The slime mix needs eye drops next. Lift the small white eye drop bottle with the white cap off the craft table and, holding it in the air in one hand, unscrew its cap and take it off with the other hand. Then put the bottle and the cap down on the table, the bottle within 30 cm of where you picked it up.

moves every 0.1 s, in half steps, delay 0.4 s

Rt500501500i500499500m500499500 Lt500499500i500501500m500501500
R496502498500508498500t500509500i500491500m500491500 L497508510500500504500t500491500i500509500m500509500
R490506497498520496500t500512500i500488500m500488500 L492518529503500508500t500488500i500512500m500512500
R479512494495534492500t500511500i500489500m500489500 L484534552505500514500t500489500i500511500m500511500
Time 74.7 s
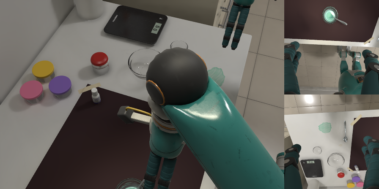C555 R558642402500600500465501406126t500425646i512574647m488574647e615609444 L508630303501600500536499593126t500575645i512426647m488426647e553607256

R471516492493548491500t500508499i500490499m500490499 L476548572508500519500t500492500i500511500m500511500e481520510
R467518493493558491500t500506500i500489500m500489500 L473556583508500523500t500493500i500511500m500511500
R465518491491560491500t500506500i500489500m500489500 L473558583510498525500t500494500i500511500m500511500e477526516
R467520491489560491500t500506500i500488500m500488500e483506487 L475558582510498527500t500494500i500511500m500511500e477528516
R467520491489558493500t500507500i500489500m500489500e487506493 L473558583511500529500t500494500i500511500m500511500
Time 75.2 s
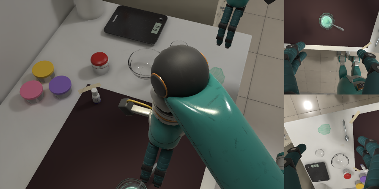C555 R554645401505600496439500421101t500440646i512557647m488557647e612609442 L504639316489599504535500594101t500561646i512442647m488442647e551609258

R469516493490558495500t500508500i500489500m500489500e492504497 L473558583511500529500t500493500i500511500m500511500
R469518493488560495500t500508500i500488500m500488500e494508502 L473562583512500529500t500492500i500511500m500511500
R469518493486560497500t500509500i500488500m500488500e499508506 L473562581513500531500t500491500i500510500m500510500
R467520493486558499500t500509500i500489500m500489500e499518514 L473564581513500533500t500491500i500505500m500505500
R469518493486558501500t500509500i500495500m500495500e500522518 L473566579513498535500t500491500i500504500m500504500
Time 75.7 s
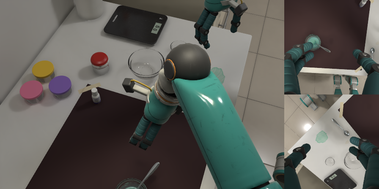C555 R546650398508598484408501460077t500448646i512542647m488542647e607611439 L496653336466594511534501594078t500552646i512457647m488457647e545615264

R471518490486558501500t500511500i500496500m500496500e506514518 L470564577513498535500t500490500
R471518490486560503500t500512500 L470568575513498537500t500496499i500506499m500506499
R471518490486560503500t500505499i500494499m500494499 L470570575514498541500t500484496i500515497m500515497
R471520490488558505500t500516495i500485496m500485496 L470572571516498545500t500495499i500503499m500503499
R469520491489558507500t500505499i500496499m500496499e511508515 L470572567516500547500t500500501i500495501m500495501e482556570
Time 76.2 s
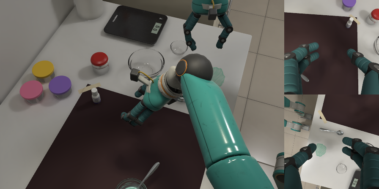C555 R537655396496595470401500514051t500462646i512530647m488530647e607615442 L488670358440578520532501595055t500539646i512466647m488466647e540620274

R469518491489560509500t500500501i500504501m500504501e511506513 L469570557516498549500e486564571
R471518490489560509500 L470564549516498549500t500504501i500495501m500495501
R475514490491554509500 L475556538516498543500
R479512490495544508500 L482548526513498533500e505544562
R483510491497536506500e498502500 L483538517508500525500e518502571
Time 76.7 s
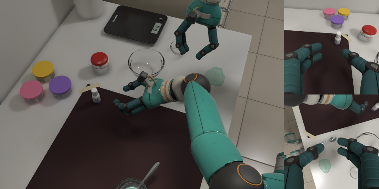C555 R527660393471591469427500569034t500473645i512524646m488524646e610616446 L479689378413541527530501595048t500533646i512468647m488468647e535634293

R488510495497528506500 L483528511e517498555
R490508497496520504500 L485524507e506512528
L490516501500498500500e503508510
L498504500
hold
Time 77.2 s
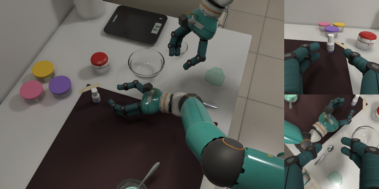C555 R522663391456587478456500590039t500471646i512527647m488527647e610615446 L473700384406518529530500595050t500534646i512467647m488467647e537643309

hold
hold
R500500500
L498498498
hold
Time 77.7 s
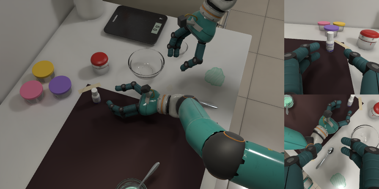C555 R522664391455587479458500591039t500471646i512527647m488527647e610615446 L473701385406518529529500596050t500534646i512467647m488467647e537644311

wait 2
L488506503t500499500i500501500m500501500
L474514506t500491498i500507499m500507499
L461520509t500496500i500503500m500503500e504522518
L451520512t500490498i500508499m500508499e506526522
L455518512t500501500i500499500m500499500e506526520
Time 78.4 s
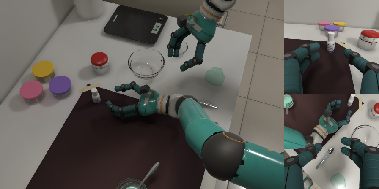C555 R522664391455587479457500591039t500471646i512527647m488527647e610615446 L472701384406518529529500596050t500534646i512467647m488467647e537645310

L461514509i500499500m500499500
L471508509t500504501
L480506506
L490502503
hold
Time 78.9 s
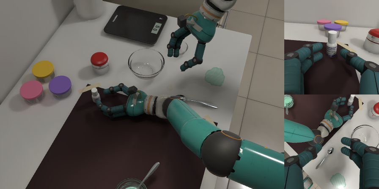C555 R522664391455587479458500591039t500471646i512527647m488527647e610615446 L461706387406517529529500596037t500527644i512473646m488473646e538652315

hold
hold
hold
L500502502t500497500i500503500m500503500
Li500502500m500502500
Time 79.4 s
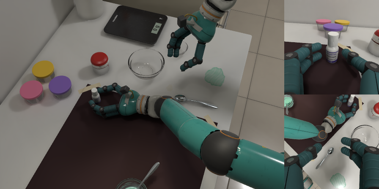C555 R522663391455587479457500591039t500471646i512527647m488527647e610615446 L457707388406518529529500596042t500530645i512471646m488471646e539654316

Li500503500m500503500
Lt500495500i500504500m500504500
Li500504500m500504500
Lt500495500i500504500m500504500
Lt500495500i500504500m500504500
Lt500496500i500504500m500504500
Lt500496500i500504500m500504500
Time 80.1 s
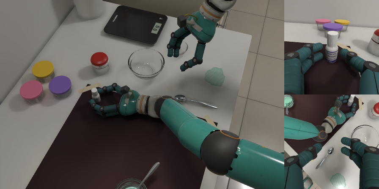C555 R522664391455587479457500591039t500471646i512527647m488527647e610615446 L457707388406518529529500596031t500524645i512476646m488476646e539654316

Lt500495500i500504500m500504500
Lt500499500i500501500m500500501
Lt500497498i500502499m500502499
Lt500494497i500505498m500505498
Lt500491497i500506498m500507498
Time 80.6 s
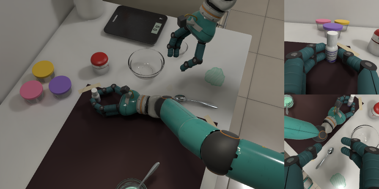C555 R522664391455587479457500591039t500471646i512527647m488527647e610615446 L457707388406518529529500596022t500520646i512480647m488480647e539654316

Li500506498m500506498
hold
Lm500506498
hold
hold
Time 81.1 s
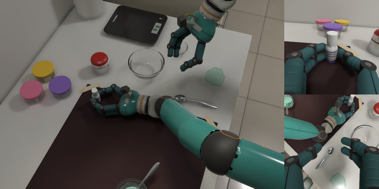C555 R522664391455587479457500591039t500471646i512527647m488527647e610615446 L457707388406518529529500596020t500518645i512481646m488481646e539654316

hold
hold
L500502502
hold
hold
L502500500
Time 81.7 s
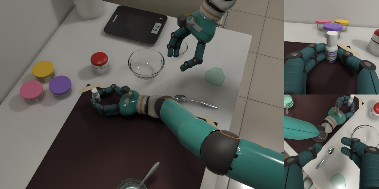C555 R522664391455587479457500591039t500471646i512527647m488527647e610615446 L457707388406518529529500596020t500518645i512481646m488481646e539654316

hold
R498500496 L504492500
R493500491 L508476497
R487500483 L523462492
R480502474 L545456484
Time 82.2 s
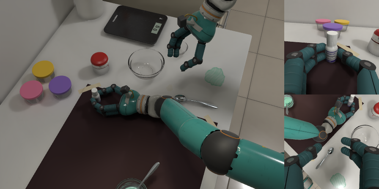C555 R522664391455587479457500591039t500471646i512527647m488527647e610615446 L458707389406518529529500596020t500518645i512481646m488481646e539654317

R477502470 L562460479e498438474
R477504470 L572466478
R477504470 L576476477
R475508470 L576484475500500500500
R477512470 L576488473
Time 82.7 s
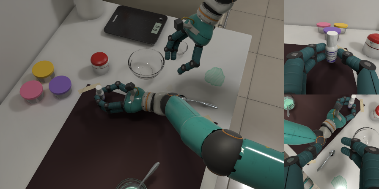C555 R518664385455587479457500590039t500471646i512527647m488527647e606615441 L467698386406518529529500596020t500518645i512481646m488481646e538643311

R480516472 L578488475e505472492
R482520475 L580492475e508474499
R483528483 L582490477e508478503
R487536487t500503500 L576492475
R491534491t500501500 L564496478
